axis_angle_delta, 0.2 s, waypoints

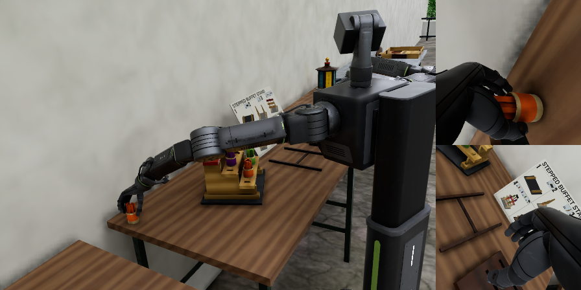R 422 -399 249, 0 0 -100, 70 72 0, 54, tips 13 6 104, 18 73 105, 3 73 105, -10 73 102, -24 75 92. L 549 634 43, -15 35 -92, -93 -37 1, 46, tips 13 -10 104, 18 -71 106, 3 -67 105, -10 -68 102, -23 -68 92. Base. Camera -613 998 728, 78 -52 -36, -58 -81 -9

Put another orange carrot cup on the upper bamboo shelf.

right position: 0.0 0.0 0.0; gripper: 5.5; thumb: 0.0 0.0 0.0; index: 0.0 0.0 0.0; middle: 0.0 0.0 0.0; ring: 0.0 0.0 0.0; little: 0.0 0.0 0.0
left position: 0.0 0.0 -0.6; rotation: 0.82 0.54 -0.18 0.1; gripper: 3.9; thumb: 0.0 -0.4 0.0; index: 0.0 0.2 0.0; middle: 0.0 0.5 0.0; ring: 0.0 0.5 0.0; little: 0.0 0.4 0.0
base: 0.0 0.0 0.0
